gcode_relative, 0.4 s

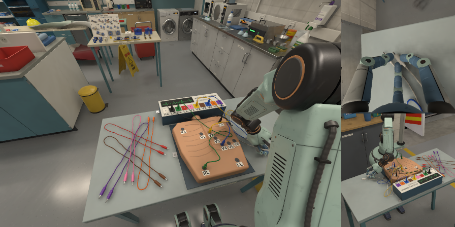R 248 -333 26, -39 -59 -71, 39 59 -70, 15, tips 0 -20 147, 12 6 146, -12 7 147. Base. Head -13 46. Camera 56 192 587, 68 -16 -72, -22 -97 0

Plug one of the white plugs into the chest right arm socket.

G91 G1 X0.0 Y0.0 Z0.0 A0.0 B0.0 C0.0 S0.5
M100 (index) -12.3 -7.7 -9.5
M100 (middle) 12.6 -8.2 -9.5
